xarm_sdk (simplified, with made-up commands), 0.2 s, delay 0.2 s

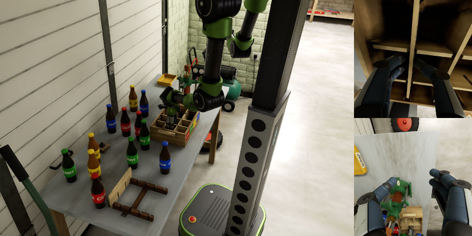R 446 -580 243, 0 0 -100, -97 -24 0, 68, tips 0 -43 145, 12 42 147, -12 42 147. L 375 34 70, -3 8 -100, 20 -98 -8, 0, tips 0 6 145, 12 -11 146, -12 -11 146. Base. Camera -341 1167 1040, 43 -71 -56, -85 -53 2
right.set_servo_cartesian([446.3, -579.9, 242.9, 179.8, 0.0, -76.4])
right.set_gripper_position(458)
right.move_thumb(0.0, -42.9, 145.4)
right.move_index(11.5, 42.1, 146.9)
right.move_middle(-11.5, 42.1, 146.9)
left.set_servo_cartesian([374.9, 34.2, 70.5, -175.1, 0.6, 11.7])
left.set_gripper_position(0)
left.move_thumb(0.0, 6.2, 144.7)
left.move_index(11.5, -10.5, 146.0)
left.move_middle(-11.5, -10.5, 146.4)
base.move(0.0, 0.0, 0.0)

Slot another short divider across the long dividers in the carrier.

right.set_servo_cartesian([446.6, -579.8, 242.9, 179.9, 0.0, -76.4])
right.set_gripper_position(459)
right.move_thumb(0.0, -43.2, 145.4)
right.move_index(11.5, 42.5, 146.9)
right.move_middle(-11.5, 42.5, 146.9)
left.set_servo_cartesian([374.7, 34.2, 71.3, -175.2, 0.6, 11.7])
left.set_gripper_position(15)
left.move_thumb(0.0, 8.3, 144.7)
left.move_index(11.5, -12.8, 146.1)
left.move_middle(-11.5, -12.8, 146.5)
base.move(0.1, 0.0, 0.0)
